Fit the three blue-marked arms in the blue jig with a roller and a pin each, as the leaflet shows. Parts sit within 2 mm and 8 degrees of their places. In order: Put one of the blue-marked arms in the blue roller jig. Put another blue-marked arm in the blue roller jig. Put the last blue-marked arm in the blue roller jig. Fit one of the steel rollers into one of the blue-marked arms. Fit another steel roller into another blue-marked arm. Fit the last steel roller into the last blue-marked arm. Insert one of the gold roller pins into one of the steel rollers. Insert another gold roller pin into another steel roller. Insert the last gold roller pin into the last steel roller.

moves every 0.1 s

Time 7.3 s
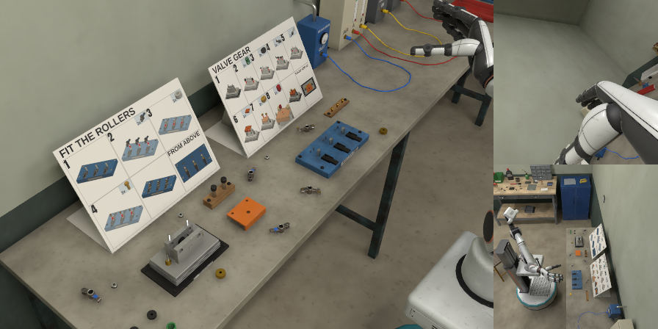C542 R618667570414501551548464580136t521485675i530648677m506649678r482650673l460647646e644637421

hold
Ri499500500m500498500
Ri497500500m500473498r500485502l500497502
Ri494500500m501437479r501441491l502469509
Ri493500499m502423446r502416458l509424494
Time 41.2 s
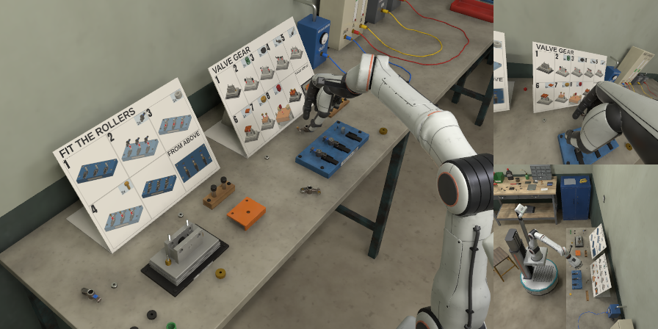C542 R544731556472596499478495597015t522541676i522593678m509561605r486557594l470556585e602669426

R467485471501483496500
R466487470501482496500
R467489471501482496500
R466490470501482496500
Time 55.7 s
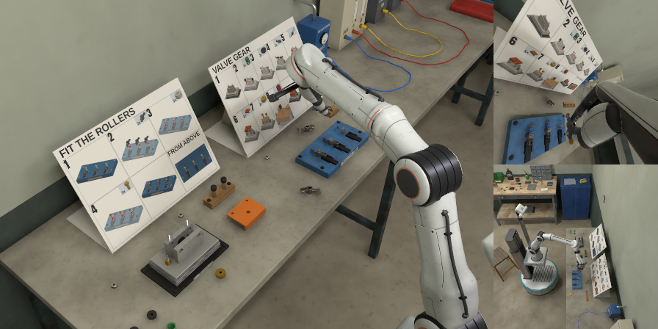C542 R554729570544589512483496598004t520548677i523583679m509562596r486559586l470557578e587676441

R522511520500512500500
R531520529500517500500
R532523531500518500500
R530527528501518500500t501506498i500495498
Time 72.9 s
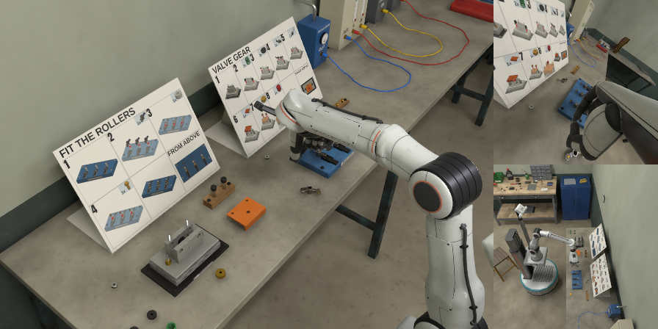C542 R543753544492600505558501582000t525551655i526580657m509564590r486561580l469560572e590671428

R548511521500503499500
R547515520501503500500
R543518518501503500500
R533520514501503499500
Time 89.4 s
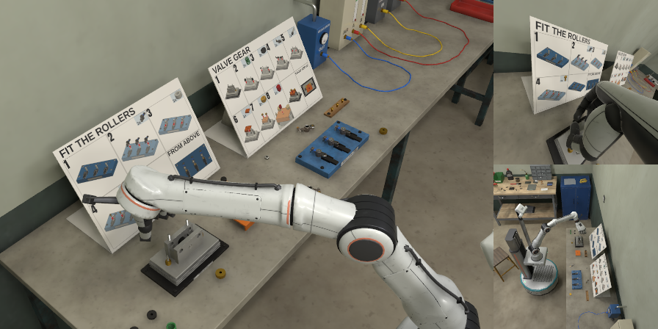C542 R445741466490600500506500600000t524550654i526580657m509563595r486559585l469557576e555684413

R541481532501505499500m500501496r500501496
R543483533500506499500m500501496l500501497
R543486532500506499500t501505499i501495498r500501497l500501498
R542488532500505499500m500500498r500501498
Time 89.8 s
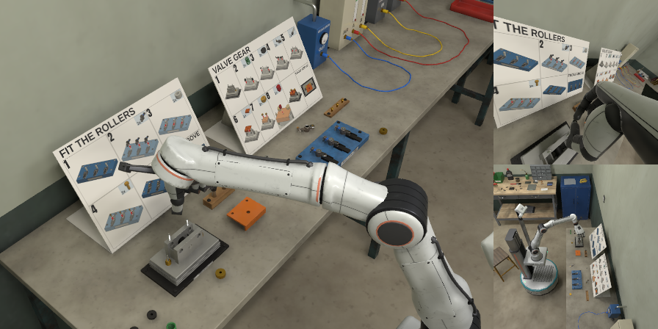C542 R463734480490600501514500599000t524551655i526580657m509564590r486560581l469559573e568676415

R542489532500505499500
R543491532500505499500
R544492533501505499500
R544493533501506499500
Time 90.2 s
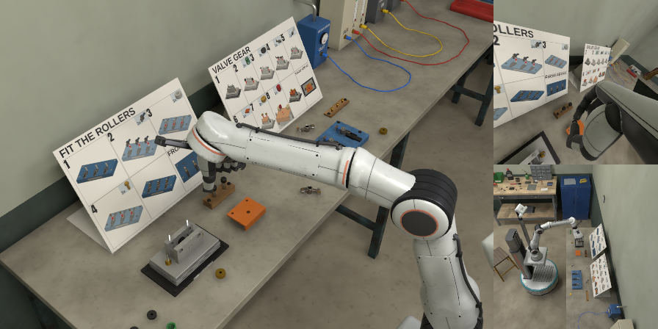C542 R482730494490600502521500598000t525551655i526579657m510564589r486560580l469559573e579672417

R544495533500506499500
R542496532500505499500
R544497533501505499500
R543498532501505499500
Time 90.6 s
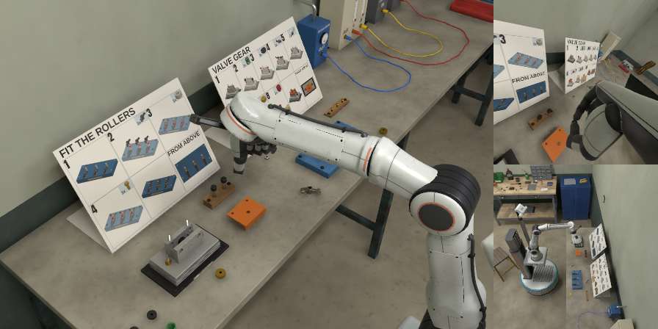C542 R501729509491600502529501596000t525551655i526579657m510564589r486560580l469559573e587669417

R543500533501506499500
R542501532501506499500
R543502532501505499500
R542503532501505500500
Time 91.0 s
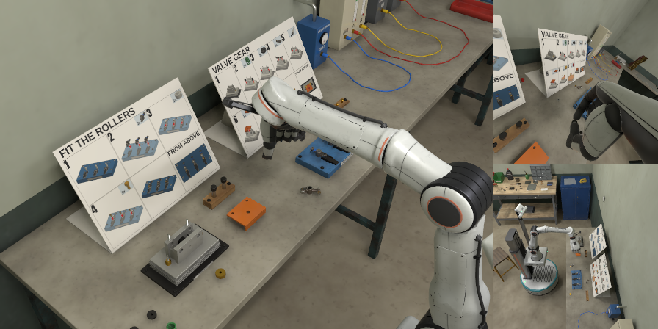C542 R519730523491600503536501593000t525551655i526579657m510564589r486560580l469559573e593668418

R542505532501505500500
R543506533501506499500
R542508533501506499500
R542510532501505499500
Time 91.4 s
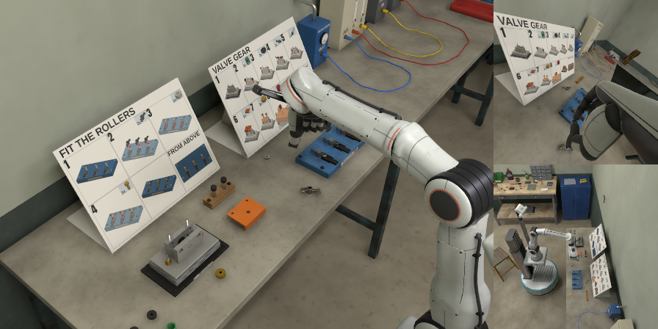C542 R538734538491600503544501590000t525551655i526579657m510564589r486560580l469559573e595668420

R542512531501505499500
R540512531501506500500
R540515531501506500500
R539518530501505499500
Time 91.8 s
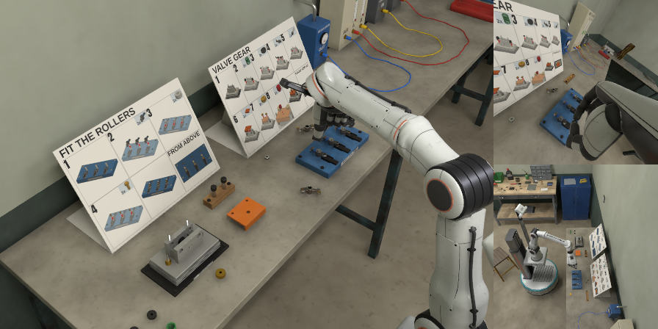C542 R556740552492600503551501586000t525551655i526579657m510564589r486560580l469559573e596669425

R537522529501505499500
R536526528501505499500
R534531526501506499500
R530536523502506500500
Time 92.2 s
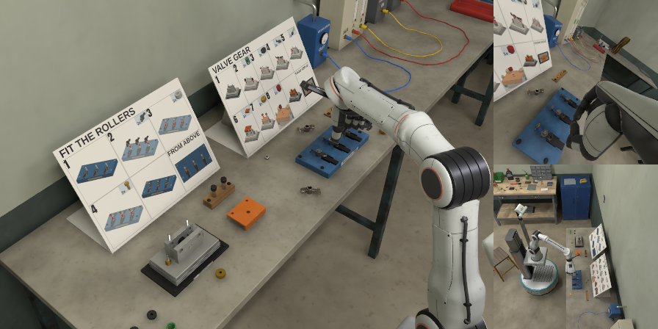C542 R572753564492600504557501582000t525551655i526579657m510564589r486560580l469559573e596672434

R522537518502505500500
R513533510501504499500
R506525505501504499500
R502516501
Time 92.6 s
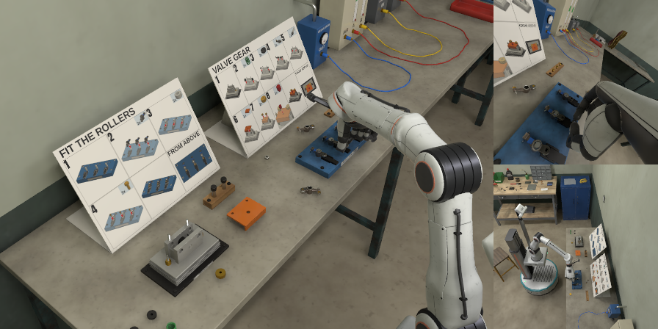C542 R577766568493600505562501578000t525551655i526579657m510564589r486560580l469559573e596674441

R501509500501502500500
R500504499501502500500t500504498i500497499m500500501
Rt500503498i500498499m500499503r500500502l501499502
R500500499m500499505r500499503l501499503
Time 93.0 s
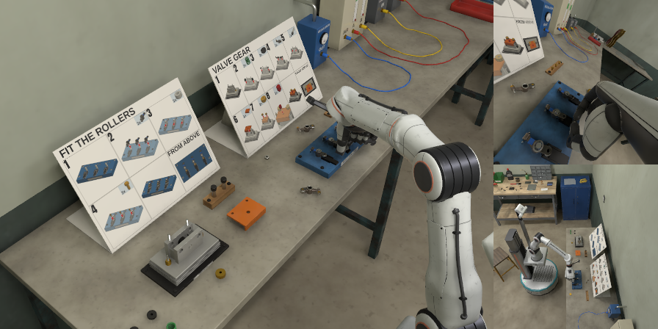C542 R577768568493600506563500577000t524551655i526580657m510563591r486560581l469559574e595675441

Rr500499504l501499503
Rm500500504l501499503
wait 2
Rr500499501
hold
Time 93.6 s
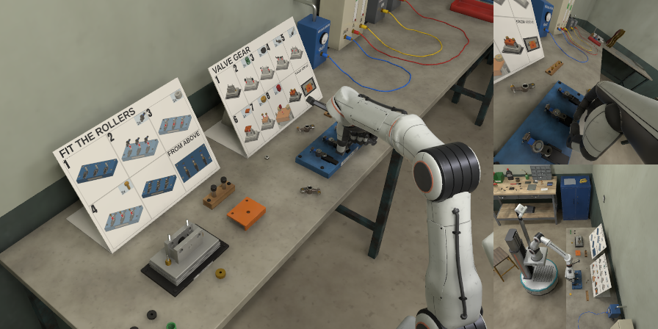C542 R577768568493600506563500577000t524551655i526580657m510563596r486559586l470557577e595675441

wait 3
R500499498
hold
hold
R500499499
hold
Rt500502499i500498499
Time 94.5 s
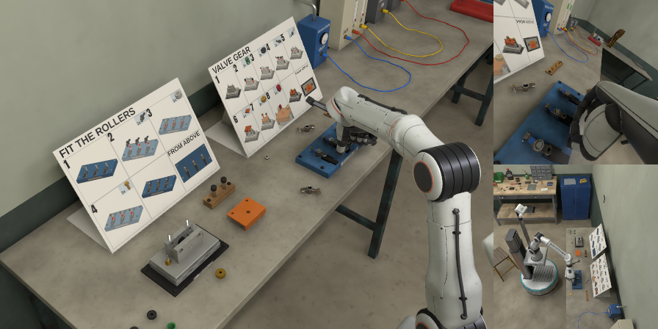C542 R577768568493600506563500577000t524551655i526580657m510563596r486558586l470557577e595675441

R501500499t500501500i500499500
R501501499t500499500i500501500
R501501499t500498500i500502500
Rt500497500i500503500
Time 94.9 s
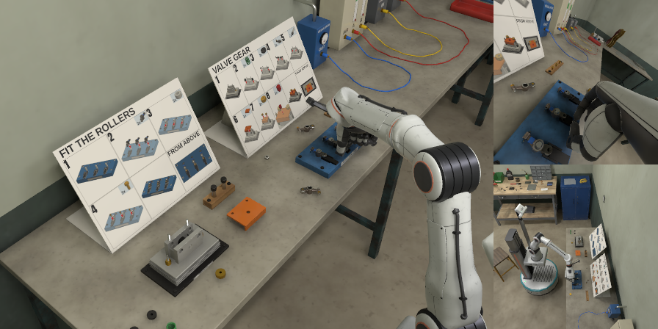C542 R577768568493600506563500577001t524550655i526581657m510563596r486558586l470557577e595675441

Rt500497500i499503500
Rt500496500i499505500
R502499498t500499500i499505500m500500502r500499502l500499502
R504499496i500503500m500500503r500498504l500498503
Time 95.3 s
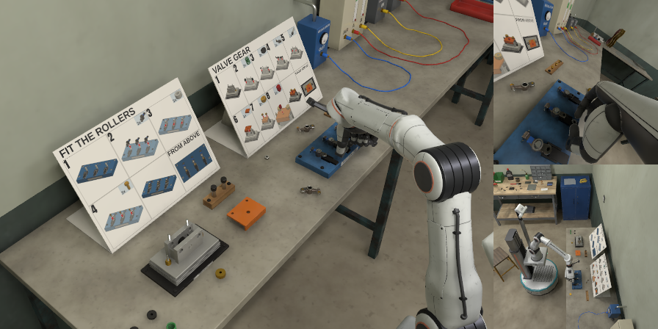C542 R578769568493600506563500577007t524546655i525586657m510563597r486558587l470557579e596675441

R506498494r500498504l501498504
R507498493m499500503r500500503l501499503
R507498493m499500503r500500503l500500503
R505498494m499500503l500500502
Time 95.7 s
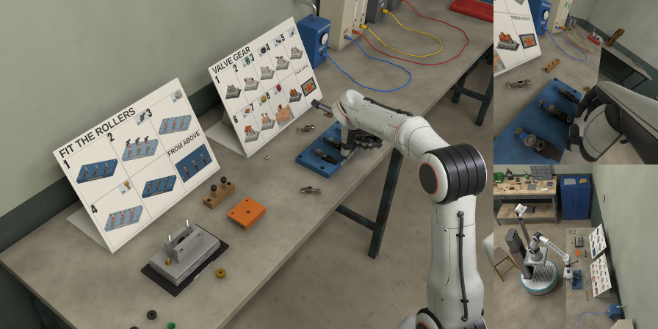C542 R581768565493600506563500577006t524547655i525587657m509562601r486557591l470555583e597673438

R503499496m500500503r499500503l500500502
Rm500500503
Ri500499499m500500503
hold
Rt500503500i500496500m500500502
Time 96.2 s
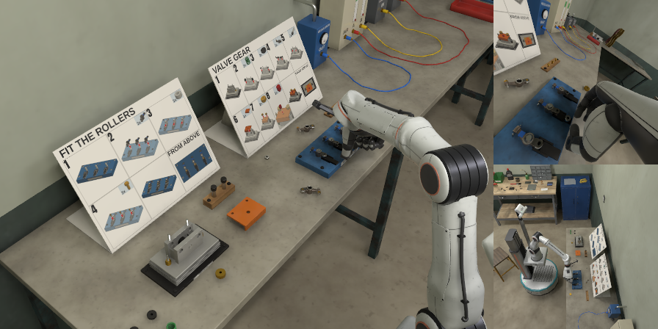C542 R581768565493600506563500577006t524547655i525586657m509562604r486557594l470555584e597673438

R499499500t500505500i500495500m500500501
R497499502i500495500
R495499503t500504500i501494500
R494499504t500503500i501495500
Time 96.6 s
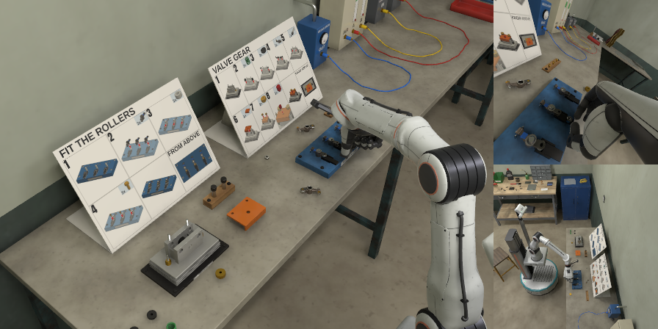C542 R580768566493600506564500577000t524552655i526581657m509562605r486557594l470555584e597674439

R493498505t500503500i501494500
R492498506t500503500i500494500
R492500505t500499500i500499499
R492501505t501503498i501496497m500500499r500500499
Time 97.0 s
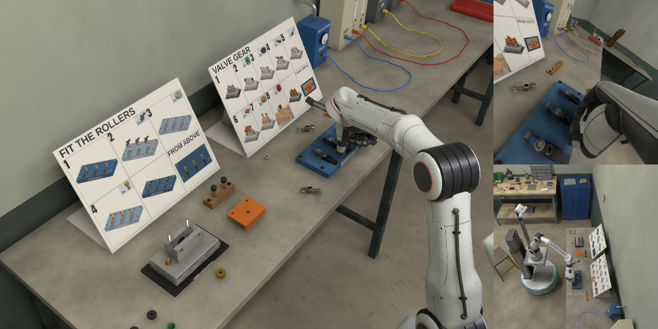C542 R576768568493600505564500577000t524555655i526576657m509562605r486557594l470555584e595675442

R493500505t501506497i501494496m500500496r500500496l501501497
R494500505t501509496i501492496m500499495l501501496
R496500503t501507497m500500495r500500496
R497499501m500500495r500500496l501501496
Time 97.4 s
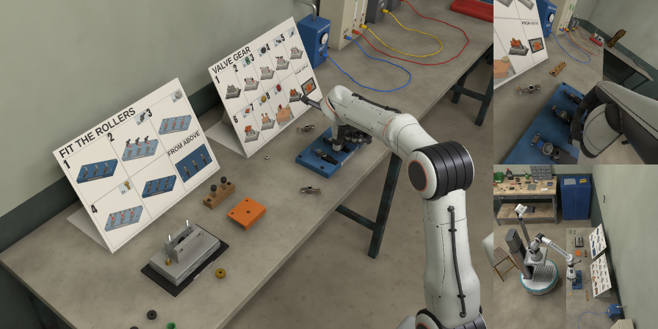C542 R574769571493600505563500577000t525557653i527573655m509561600r486557590l470556581e594677444

Ri501495498m500500496r500501496
R499499500m500500496r500501496l501501497
Rm500500496r500501496l500501497
Ri501494497m500500496r500501496l500501497
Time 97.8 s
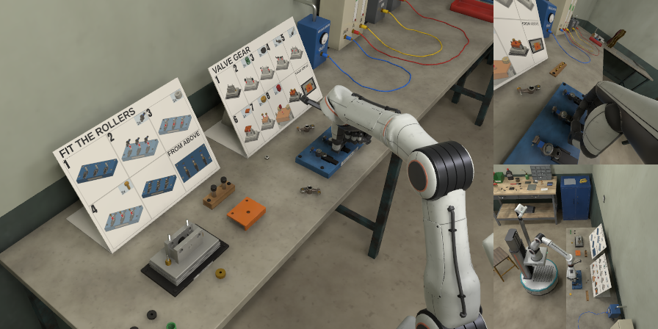C542 R574769571493600506564500577000t525557654i527573656m509562595r486558585l470557577e594677444

R500498500i501495497m500500497
R503496497t500501499i500500499m500500501r500500501l501499501
R504492494t500492501i499510500m500500503r500497504l500500504
R497486494500497500500t500486503i498516501m500500510r500499509l500499505
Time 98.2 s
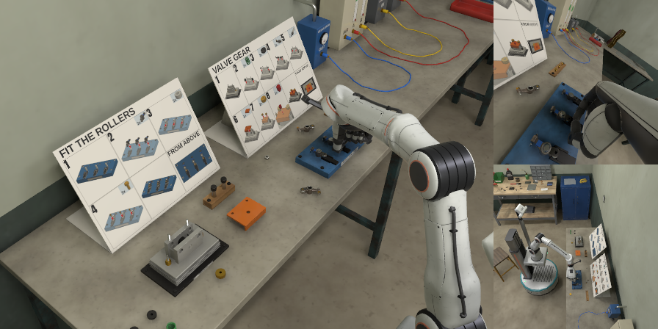C542 R574767570493600506563500577000t524556654i527576655m509562594r486557585l470557576e594676443

R485482494500494500500t500487501i498515501m500501507
R470484494500492499500m499501506l500500502
R459488493500491500500m499500503r500500503l500500502
R452492492500490500500m500500503l500500502
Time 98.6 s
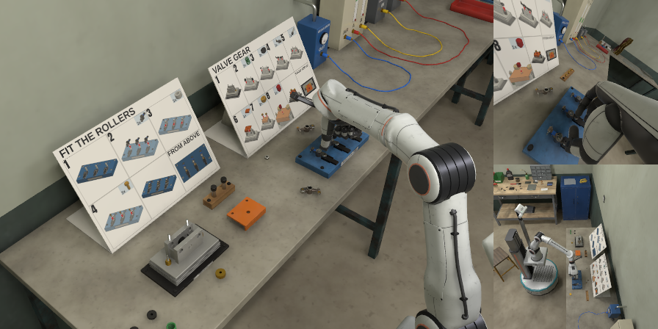C542 R562761567493600505554500584012t524543655i525591656m509562603r486557592l469557581e592675440

R452495492500490500500m500500503r500500502l500500502
R452498493500490501500m500500502l501500502
R451501492500490501500
R452503493500491501500l501499501
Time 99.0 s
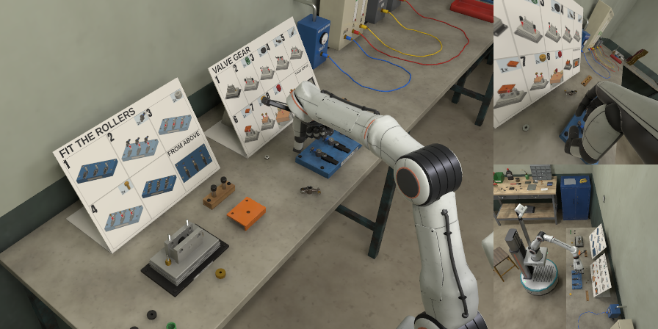C542 R540760564493600504541499591013t524543655i525591656m509562605r486557594l470557583e586677441

R453506494500491501500i500499500l500499501
R454511495500490501500l500499501
R457514496500490501500
R469516499500492501500
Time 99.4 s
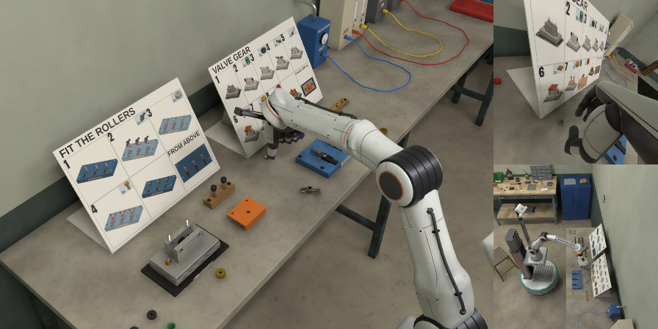C542 R520765562493600502527500596012t524543655i525591656m509562605r486557594l470556584e579681445

R482516501500493501500
R493512502501494502500
R499508501501495502500
R502505501500497501500
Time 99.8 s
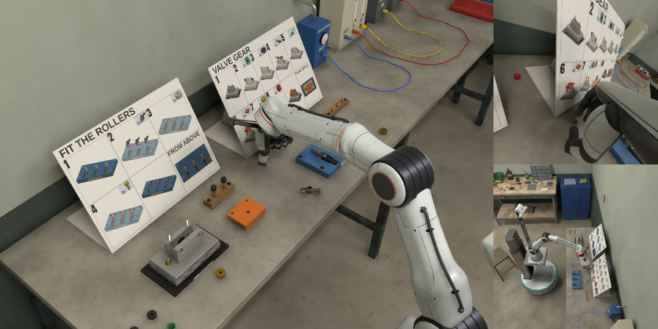C542 R514771563492600502518500598012t524543655i525591656m509562605r486557594l470556584e577683446

R503502501
R502501500500499501500
hold
hold
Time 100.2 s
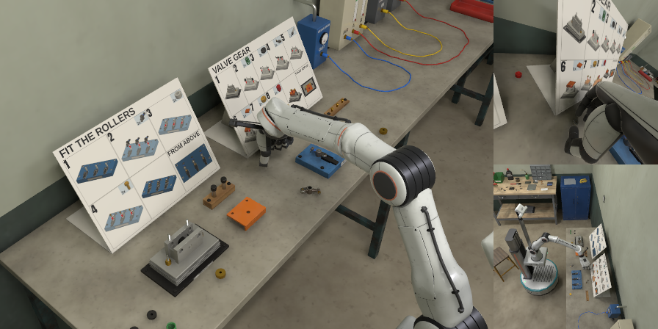C542 R514772563491600501516500599012t524543655i525591656m509562605r486557594l470556584e578683447

hold
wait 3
R502499502
R504499504t500502499i500498499m500500498r500501498l501500498
R505501505t500502500i500498500m500500501r499500500l501500500
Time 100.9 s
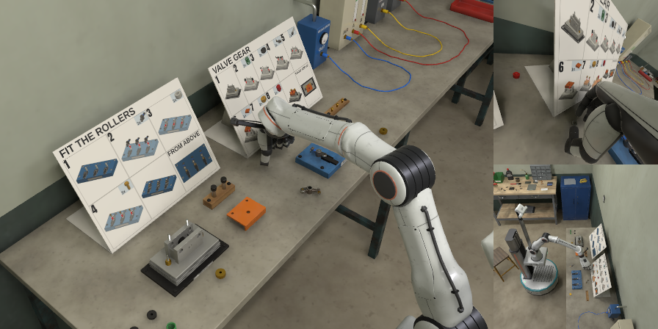C542 R515772565491600501516500599011t524543654i525590656m509562604r486557593l470556583e578683447

R505503504t500501500m500501500
R503504502t500501500i500499500m500500497r500500498l500500498
R501504500t500501500i500498500m500500501r500500501l500500501
R501504499m500500501r500501500l500500501
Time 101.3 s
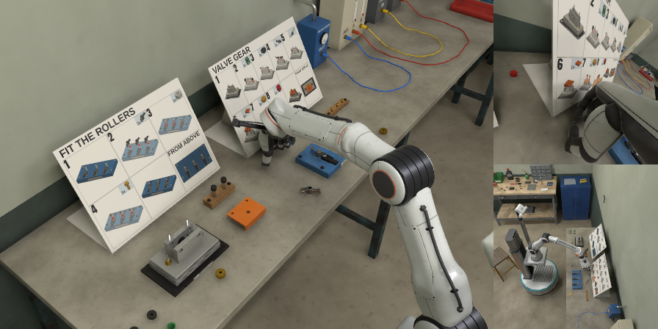C542 R516774566491600501516500599009t525545654i525588656m509562604r486557593l470556583e578684448

R501504499i500498499m500500498r500501498l500500499
R501503499i500499500m500500501r500501500l501500500
R500502499t500502499i500498499m500500499r500500498l501500499
Rt500501500i500499500m500500502r500499502l501500502
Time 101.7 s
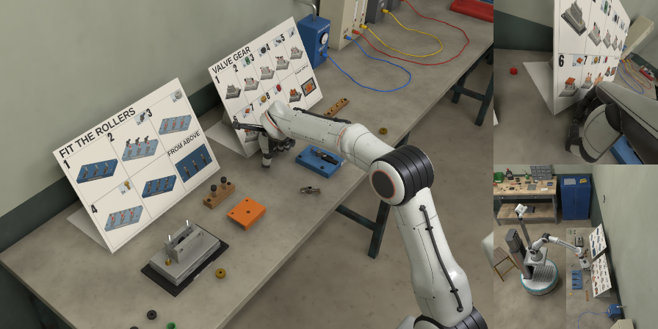C542 R516776565491600501516500599007t525546654i525587656m509561604r486558592l470556583e578684448

R501499500i500500501m500500502l500500501
Ri500501501m500500502
hold
Rt500502500i500497499
Rt500505500i501494499
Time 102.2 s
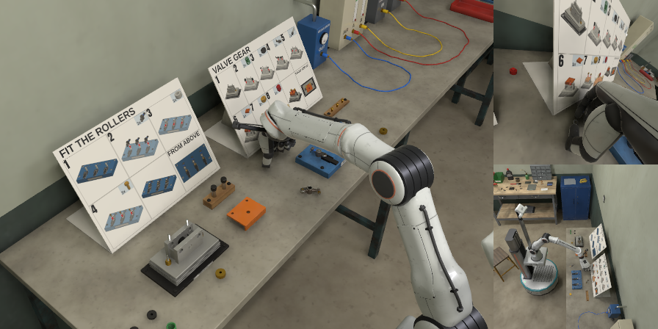C542 R516776566491600501516500599006t525547654i525587657m509561605r486557594l470556584e578684449

hold
Ri501495500
Rt500502500i500496500
Rt500502500i500496500
Rt500499500i500499500
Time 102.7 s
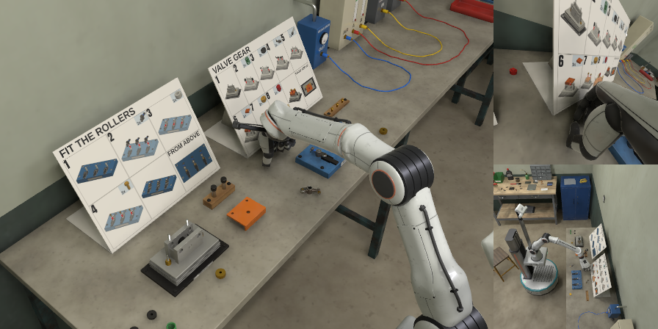C542 R516776566491600501516500599000t525551655i526581657m509561605r486557594l470556584e578684448

Rt500501499i500498499m500500498r500501498l501500499
Rt500502498i500497498m500499495r500500496l501500496
Rt500504498i500496498r500500496
Rm500500495r500500496l501501496
Ri501496498m500500495r500500496l501501496
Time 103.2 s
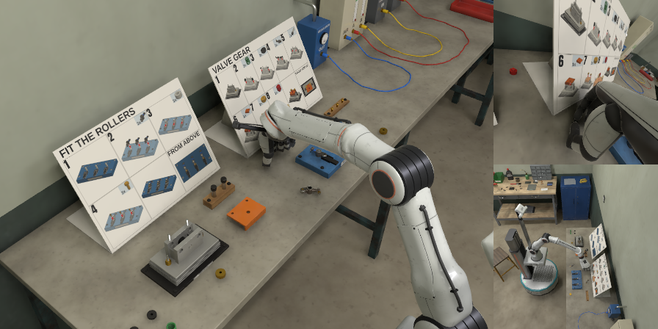C542 R516776566491600501516500599000t524551654i526580656m509561600r486557589l470556580e578684448

Rr500501496
R500497499m500500496r500501496l500501497
R500495499m500500496r500501496l500501497
R501491500
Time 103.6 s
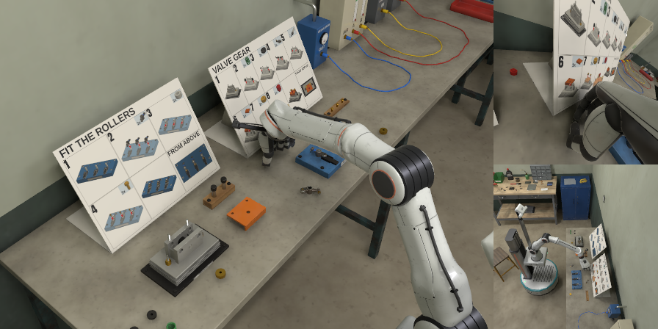C542 R516775565491600501516500599000t524551654i526580656m509561595r486558584l470557576e578684448

R502488500500501500500m500501496r499501497l500501497
R507483501500503500500
R514479502500505500500r499502498l500501498
R528478505500507500500m500502498r500502498
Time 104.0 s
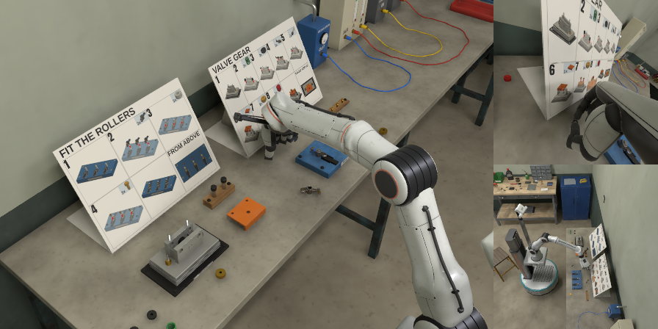C542 R519768566491600502520500598000t524551654i526580656m509562591r486559581l469559573e579682447

R539480508500508500500
R545484510500509500500r500502498
R547488510500509499500
R549492511500508499500
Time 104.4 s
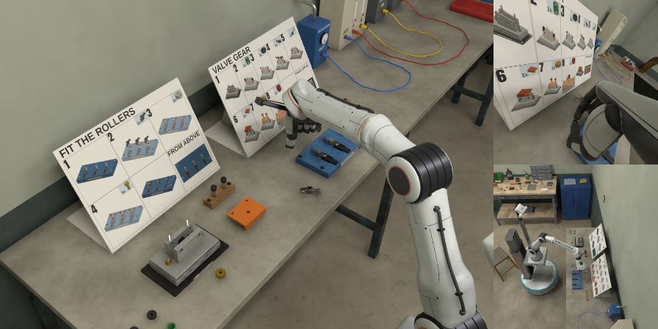C542 R538761570491600503533500594000t524551654i526580656m509564589r486561579l469559572e586679445

R550494511500508499500
R549496510500508500500
R550498510500509500500
R549501510500509499500
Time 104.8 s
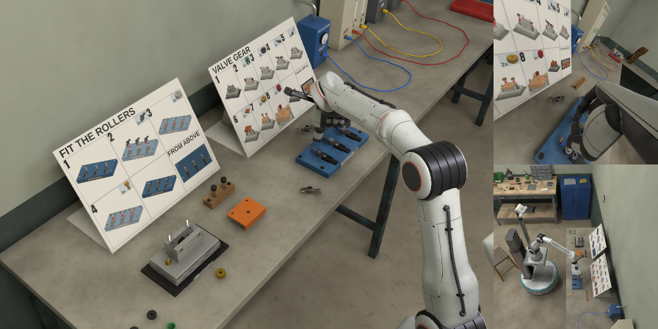C542 R560760575491600504545500589000t524551654i526580656m509564589r486561579l469559572e592678445

R548503511500508499500
R548506511500508499500
R546509510500509499500
R534510507500508499500
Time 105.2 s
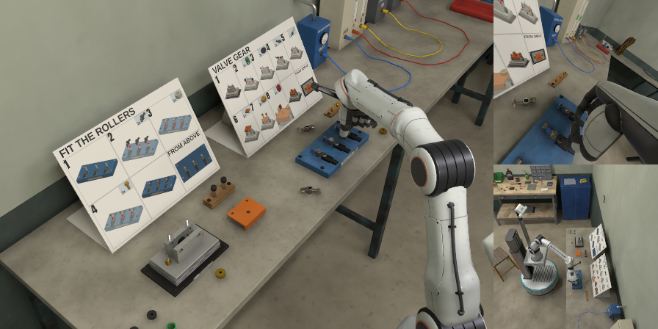C542 R581763580492600505556501583000t524551654i526580656m509564589r486561579l469559572e597678448

R524511504501507499500
R512508502501505499500
R506506500500504499500
R502504499
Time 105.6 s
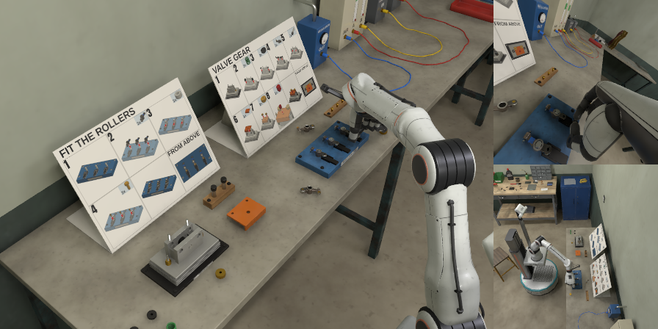C542 R588767582493600505563501578000t524551654i526580656m509564589r486561579l469559572e597680451

R500503499501501499500
hold
R500499499500501500500
hold
